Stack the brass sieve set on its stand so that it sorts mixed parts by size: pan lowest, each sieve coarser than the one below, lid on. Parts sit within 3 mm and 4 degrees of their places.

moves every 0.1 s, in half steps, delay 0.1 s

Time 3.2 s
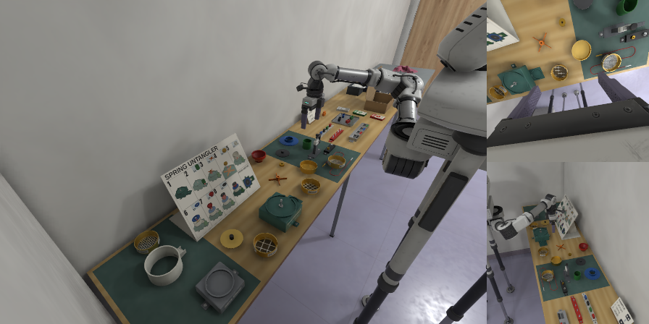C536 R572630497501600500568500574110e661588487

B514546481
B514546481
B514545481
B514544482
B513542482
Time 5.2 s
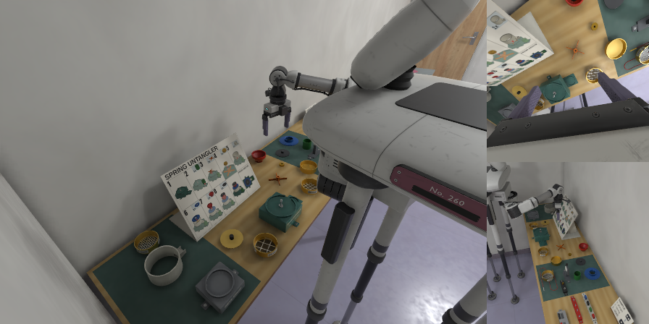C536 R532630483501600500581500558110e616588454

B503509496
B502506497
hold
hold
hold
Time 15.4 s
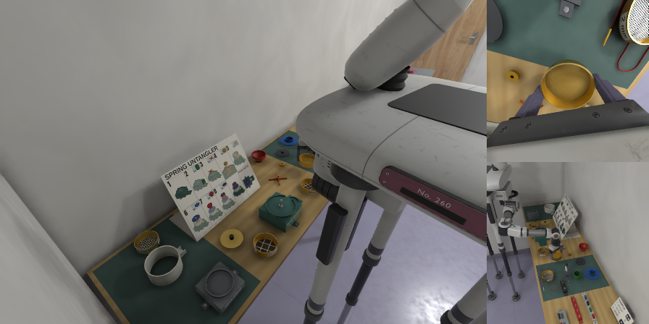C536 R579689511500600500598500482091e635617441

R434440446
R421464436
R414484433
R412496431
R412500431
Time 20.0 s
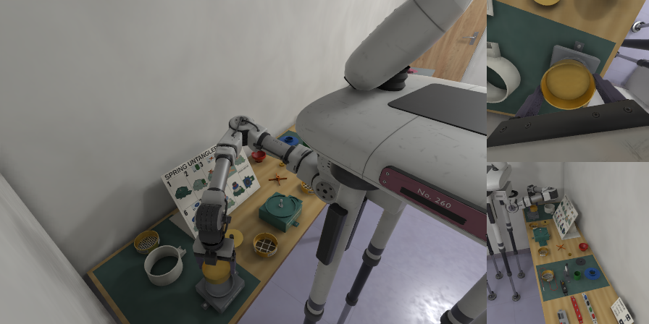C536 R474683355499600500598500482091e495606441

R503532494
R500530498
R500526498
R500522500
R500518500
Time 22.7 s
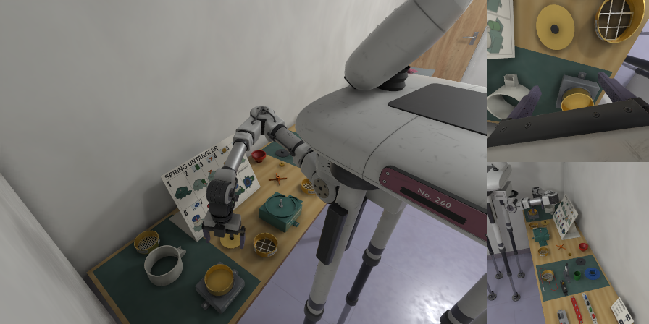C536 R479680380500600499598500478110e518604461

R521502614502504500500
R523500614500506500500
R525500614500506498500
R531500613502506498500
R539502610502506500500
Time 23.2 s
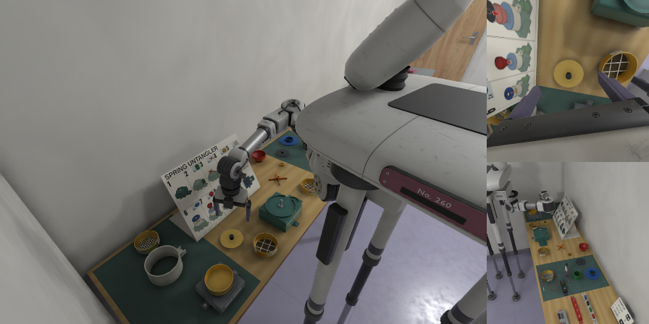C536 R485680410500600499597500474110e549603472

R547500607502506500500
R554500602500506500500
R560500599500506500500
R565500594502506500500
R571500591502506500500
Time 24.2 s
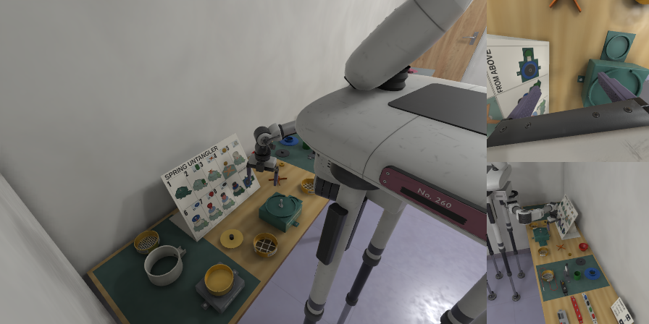C536 R518681459500600499593500464110e607603462

R594500568502506500500
R597500564500506498500
R599500559500506498500
R598500557500506500500
R600500555502506500500
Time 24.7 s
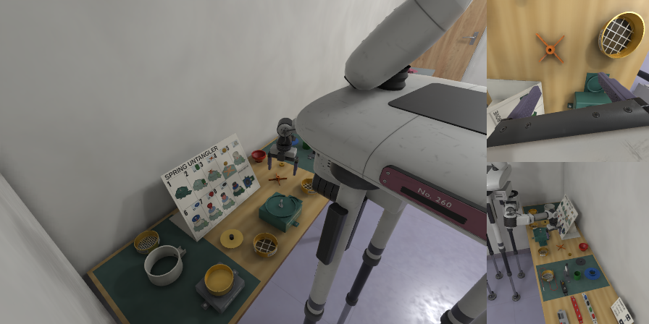C536 R543681477500600499591500459110e627603447

R602500555
R602500557500504498500
R600500557500506500500
R600500555500506500500
R600500555500506498500
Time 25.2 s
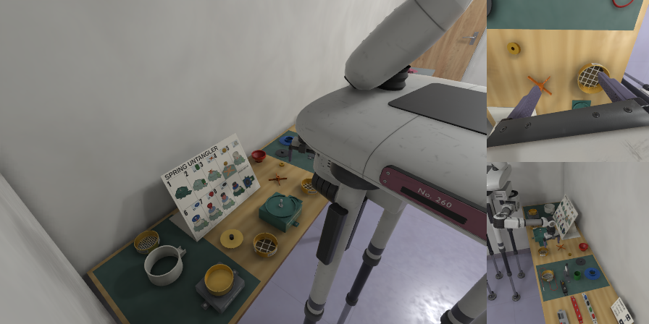C536 R570680492500600499589500455110e638605434

R600500555500506498500
R602500555502506500500
R602500555502506500500
R602500555502506498500
R600502555500504498500
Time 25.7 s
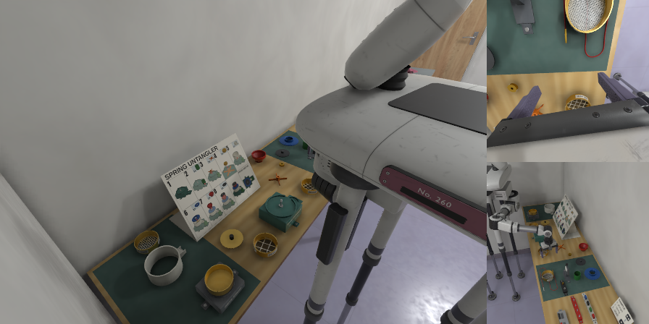C536 R596680506499600500587500451110e641607429

R600508553500504500500
R591522548
R576542542
R553556531
R531560518
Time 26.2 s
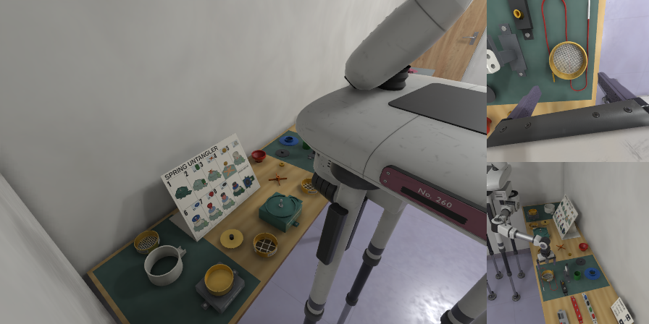C536 R621685519499600499586500448110e640613432

R511550509
R504534503
R500520502
hold
R500502500
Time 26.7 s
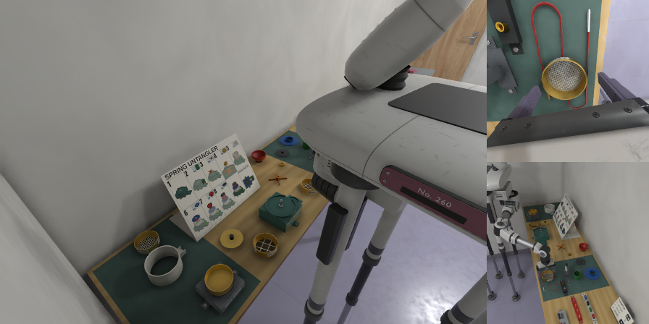C536 R625696522500600500586500448110e639619435

hold
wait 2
R494508503
R489516506
R491526505
R496530503
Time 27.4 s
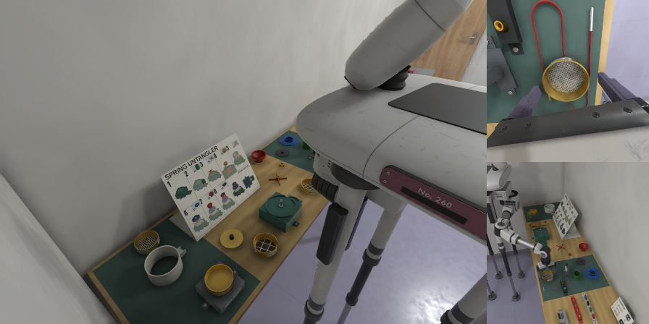C536 R624698523500600500586500448110e639620435

R500526500
R500516500
R500508500
hold
hold
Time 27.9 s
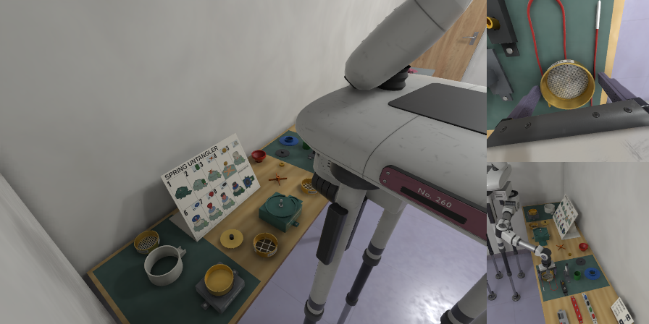C536 R624703523500600500586500448110e638623436

hold
R500500500500500500460
R500500500500500500460
R500500500500500500460
R500500500500500500460
R500500500500500498460
R500500500500500500490
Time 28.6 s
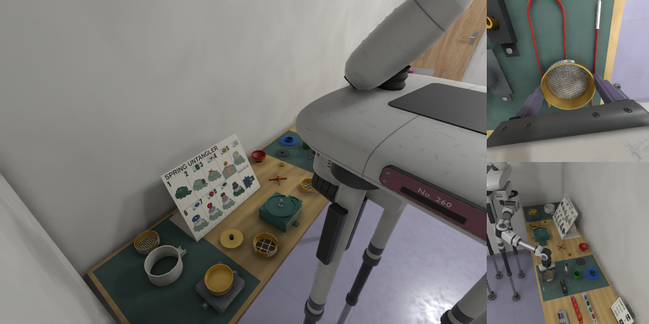C536 R624703523500600500586500448090e638623436

R500490500500500500490
R500472500500500500490
R498446500
R496424499
R485410492
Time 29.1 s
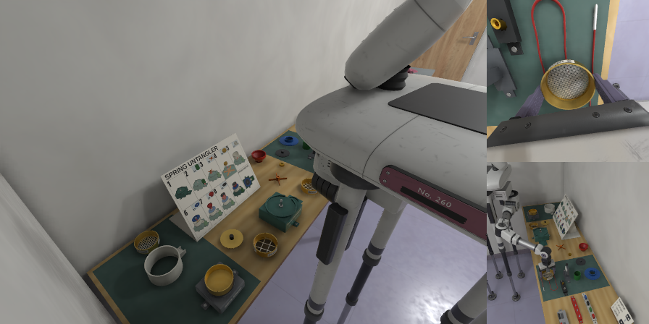C536 R623698523500600500586500448090e638620436

R467406480500496500500
R443416469
R422440458500494500500
R409466450
R402484445498494502500e504486487
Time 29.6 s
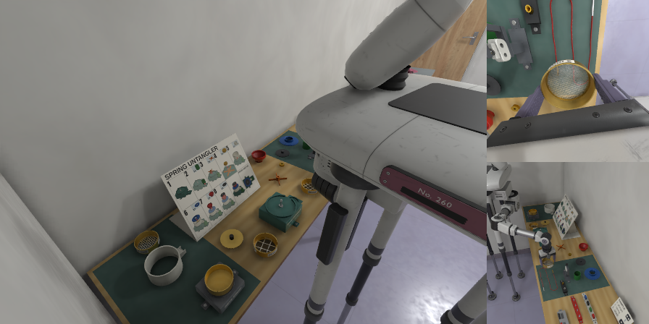C536 R612677517501600500587500451090e640607431

R400494443498494502500e501496496
R398500443500494500500e496492503
R398500445500494500500
R398500445498494502500
R400498443498494502500
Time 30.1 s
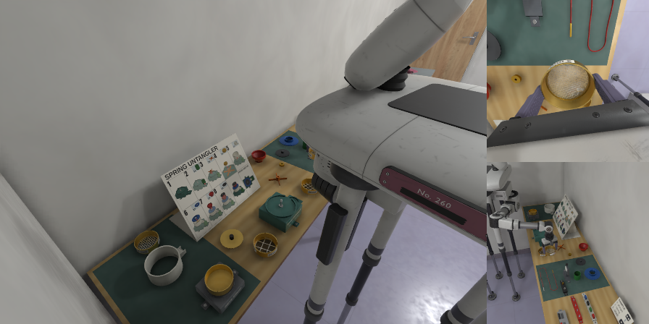C536 R586675502501600500589499455090e640603430

R400498443500494500500
R398498443500494500500
R398498445
R400498445498494502500
R400498443
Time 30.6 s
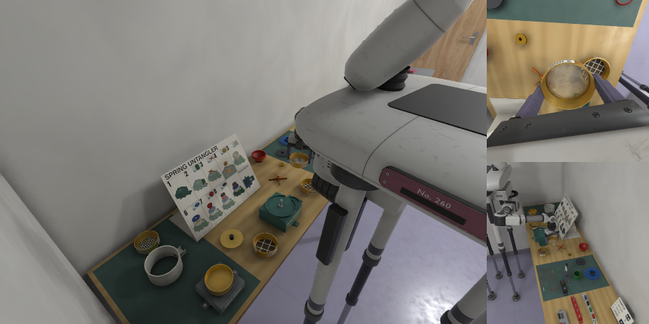C536 R560674487501600500591499459090e634600438

R399498441500494500500
R401498441500494500500
R403498438500494502500
R405498436500494502500
R406498432500494500500
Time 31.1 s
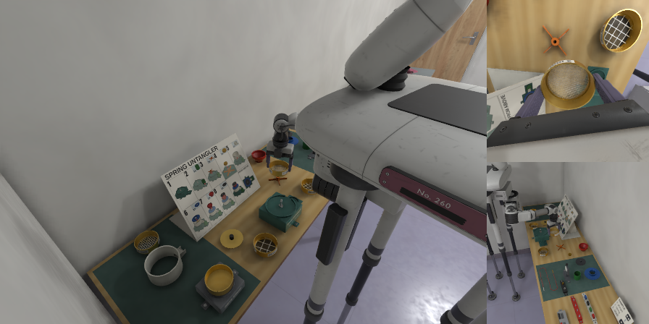C536 R534674471500600500593500464090e620598451

R408498430498494500500
R411498425498494500500
R417498420500494502500
R420498416500494502500
R426498411498494500500
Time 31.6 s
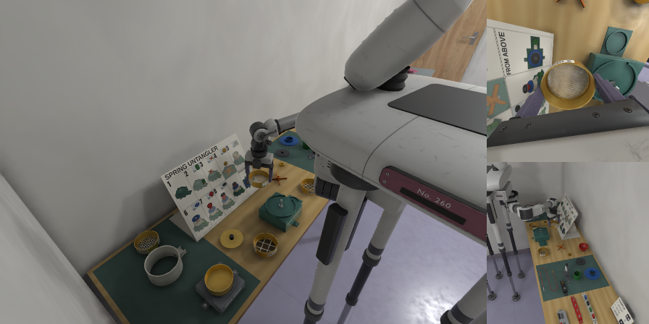C536 R510674452501600500595500469090e598596465

R429498409498494500500
R435498406500494500500
R442496401500494500500
R448496396498494500500
R455498393498494502500
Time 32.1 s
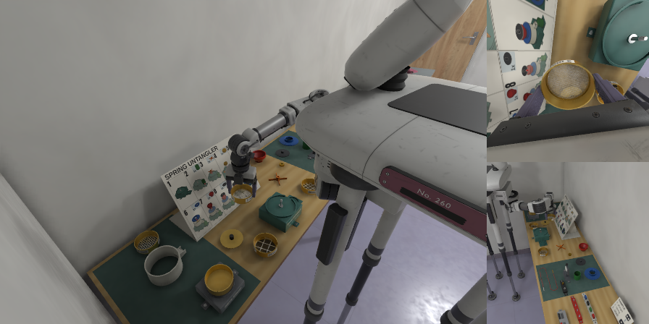C536 R493673428501600500597499474090e569594471

R461498390
R469498389500494500500
R475498388498494500500
R479498388498494500500
R481498386498494500500
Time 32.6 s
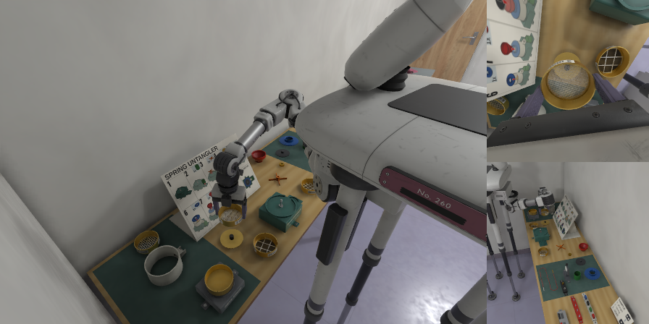C536 R483673400500600500598500479090e539592467

R481498386
R481498386500498500500
R481498391500498500500
R483500401
R487502419
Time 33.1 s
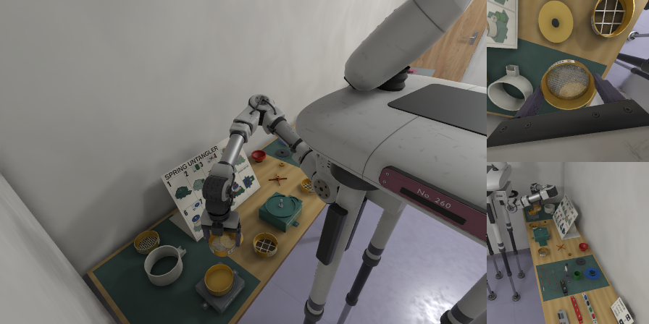C536 R478673370500600500598500482090e511591451

R490506437
R492510457
R497512476
R499510490
R498506498
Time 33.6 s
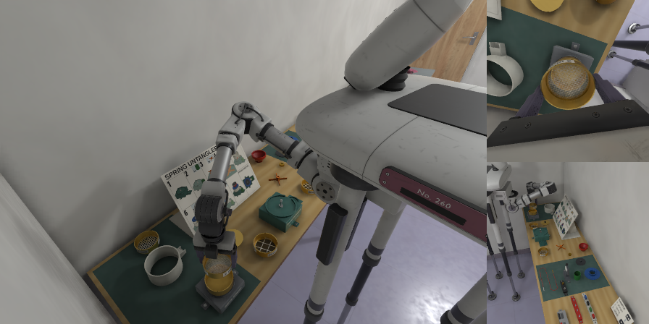C536 R475675355500600500598500482090e498592439

R498504500
R500502500
hold
hold
R500500500
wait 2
R499510494
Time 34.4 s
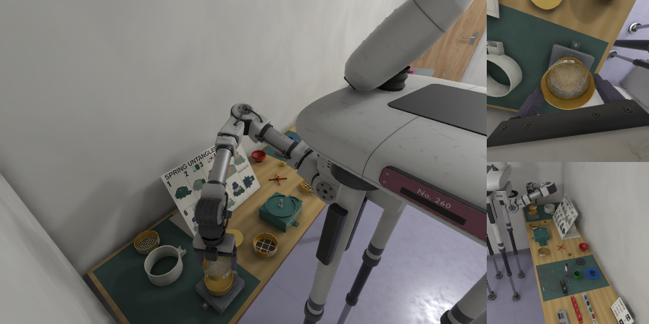C536 R475676355500600500598500482090e498593439

R499520490
R499528490
R499530494
R500530498
R500526500
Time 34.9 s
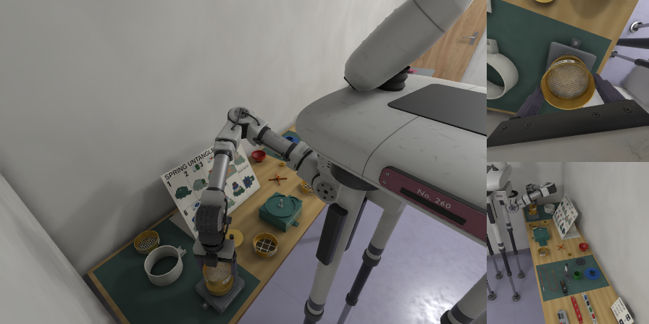C536 R475681353500600500598500482090e495596437

R500520500
R500518500
R500514500
R500512500
R500508500
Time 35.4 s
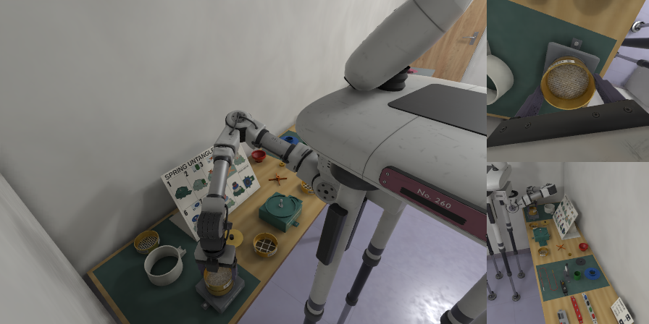C536 R475687353500600500598500483090e493598437

hold
hold
R500504500500500500520
hold
hold
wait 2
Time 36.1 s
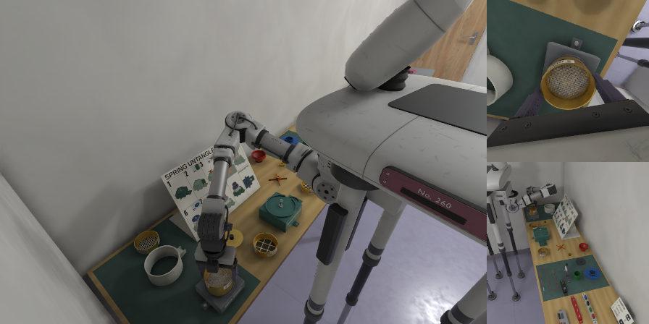C536 R475688353500600500598500482098e493599436

hold
R500490500
R500472500
R495452505500496500500
R487438508500490500500
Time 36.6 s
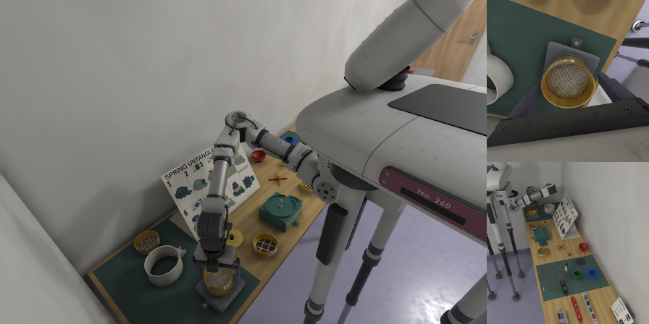C536 R475686353500600500598500483110e494598437

R464444521500484500500
R437468539500478500500
R416492552500476500500
R408504555500474500500
R406508555500474500500
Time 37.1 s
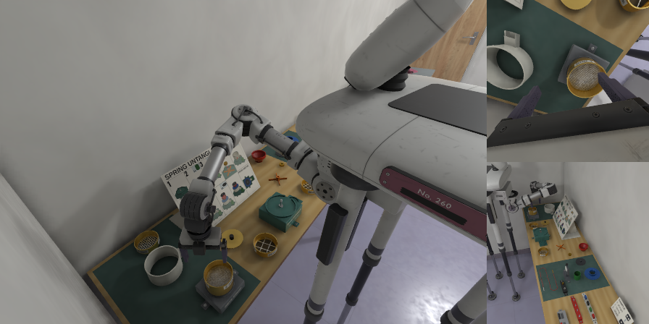C536 R463675360500600500600500498110e498595441

R408508555500474500500
R408508555500474502500
R408508555502472502500
R408508555502472502500
R408508555500474502500
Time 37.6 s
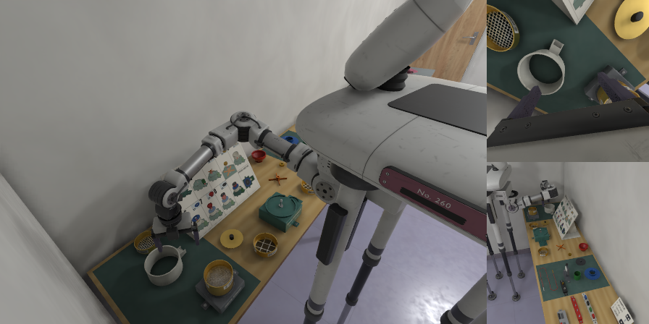C536 R439677375501600500598500522110e497602442

R411508556500474500500
R410508554500474500500
R410512552500474502500
R410518552500474502500
R420532547500476502500
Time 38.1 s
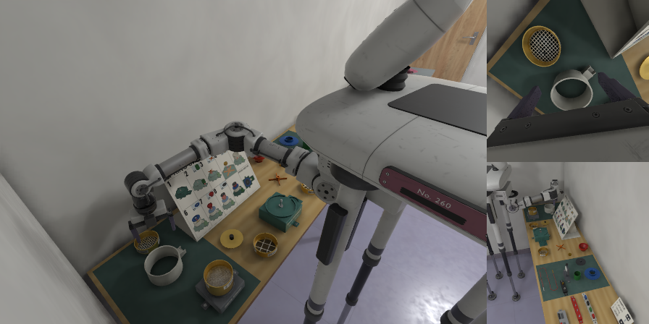C536 R415679389501600499590500544110e491609436

R435550539502480502500
R455560526502486502500
R474558514
R487548506
R494532501
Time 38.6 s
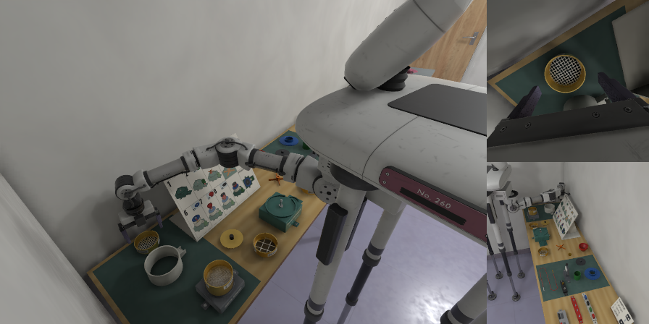C536 R400692398501600500582499557110e484620427

R498518500
hold
R500502500
hold
hold
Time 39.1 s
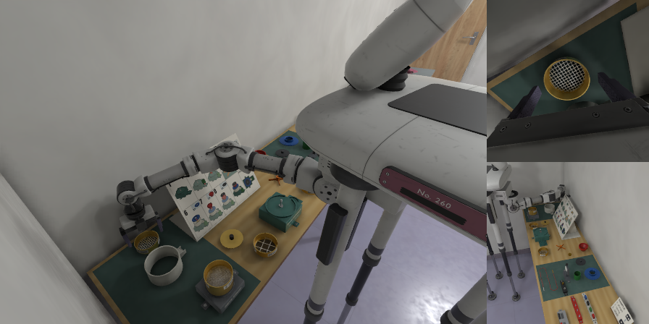C536 R399696398500600500582500557110e484622426

R500510498
R500520498
R498528498
R498530498
R498524498
R498514498
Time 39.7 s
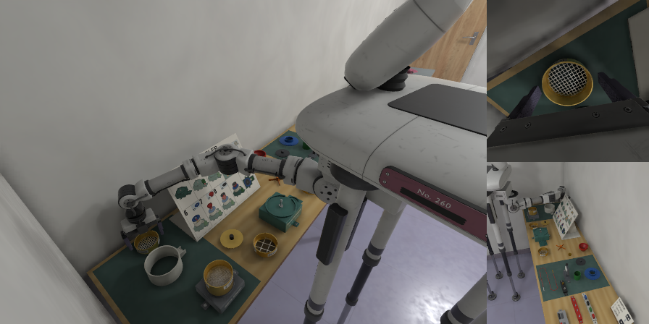C536 R399701398500600500582500557110e483625425

R500508500
hold
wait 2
R500500500500500500460
R500500500500500500460
R500500500500500500460
